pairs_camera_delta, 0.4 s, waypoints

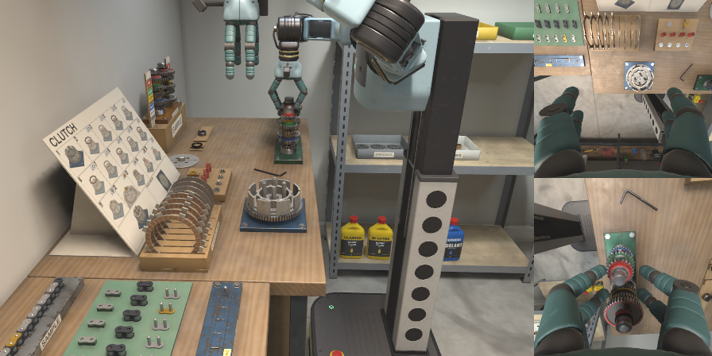R 64 -230 1412, 0 91 42, -100 -4 9, 42, tips 20 -29 130, 19 29 130, -19 28 130, -19 -28 131. L -46 -221 896, 1 91 42, 5 -42 91, 112, tips 19 66 131, 19 -66 131, -19 -66 131, -19 66 131. Base. Camera 561, 0 -91 -42

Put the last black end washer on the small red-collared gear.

R: position x=-58 y=-20 z=+9 rotation rx=+0.1 ry=+12.2 rz=+5.5 grip=+3 thumb thumb_x=-1 thumb_y=-1 thumb_z=+0 index index_x=+0 index_y=+1 index_z=+0 middle middle_x=+0 middle_y=+2 middle_z=+0 ring ring_x=+0 ring_y=-2 ring_z=+0 | L: position x=+0 y=+0 z=+0 | base forward=+0 left=+0 turn_left=+0.0
